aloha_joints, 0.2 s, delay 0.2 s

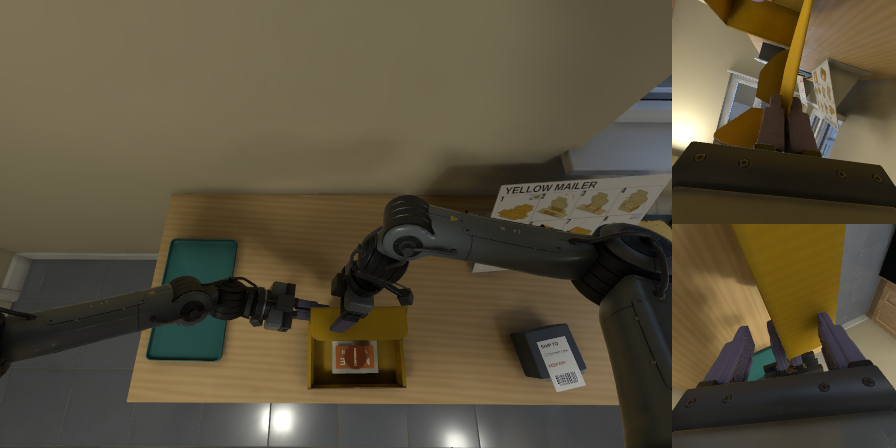R joints 62 29 -89 110 -70 -6 80, 290 -5 1071, -30 35 -89, -94 3 33, 72. L joints 46 51 -103 105 -10 22 40, 287 31 1027, -9 -93 -37, 99 -4 -14, 8. Torso joints 736. Base. Head 0 69. Camera 216 0 1763, 36 0 -93, 0 -100 0
[0.806, 0.883, -1.800, 1.826, -0.168, 0.389, 0.698, 0.09, 1.076, 0.502, -1.546, 1.922, -1.214, -0.099, 1.404, 0.76, 0.736, 0.000, 0.000, 0.000, 0.001, 1.200]

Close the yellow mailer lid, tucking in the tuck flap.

[0.807, 0.887, -1.792, 1.831, -0.167, 0.374, 0.720, 0.47, 1.056, 0.504, -1.554, 1.942, -1.207, -0.113, 1.412, 0.60, 0.736, 0.000, 0.000, 0.000, 0.004, 1.200]
